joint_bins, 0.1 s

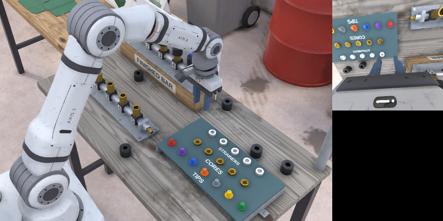R joints -3 26 99 0 56 -1, 592 29 177, -1 0 -100, -6 100 1, 34. Torso joints 517. Base. Camera -29 -668 1048, 41 59 -70, 82 -58 -1

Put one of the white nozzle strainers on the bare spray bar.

130 134 124 128 126 125 79 128 128 128 128
